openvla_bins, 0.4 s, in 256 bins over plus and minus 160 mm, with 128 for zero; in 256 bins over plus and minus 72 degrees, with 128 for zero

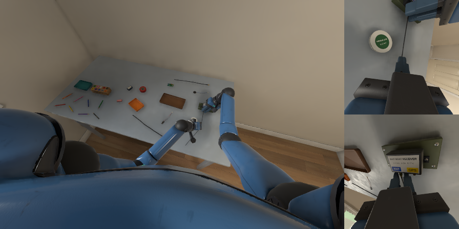R 246 -32 891, -42 43 80, 87 44 23, 15. L 193 81 818, 62 7 78, 78 -8 -62, 0. Base. Camera 1590, 0 -51 -86

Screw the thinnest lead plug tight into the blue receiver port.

124 126 128 108 185 95 39 128 128 128 128 128 128 1 128 128 128
